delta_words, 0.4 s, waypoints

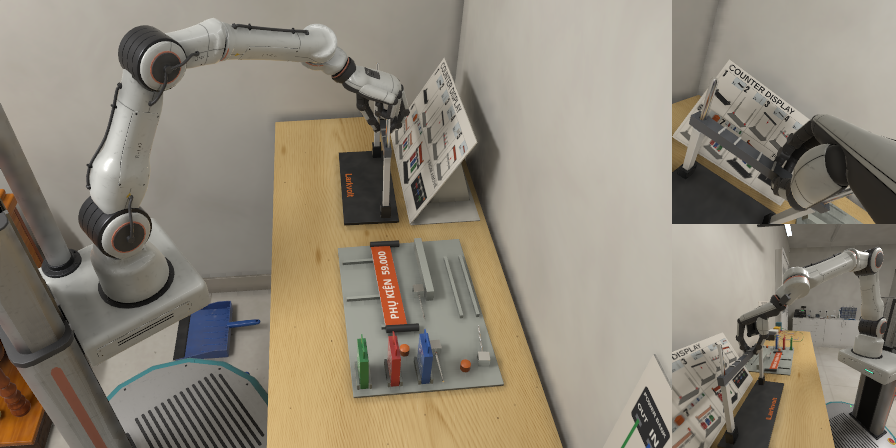R 93 927 1359, 11 99 2, 99 -11 6, 12, tips 22 49 176, 33 83 178, 9 82 178, -14 61 80, -31 59 72. Base. Camera 1168, -2 68 73, 100 3 0

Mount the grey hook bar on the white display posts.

R left 1 down 5 near 1 tipaway 0 close 12t503528489i498488496m499487494r499500500l501500500 B500500500
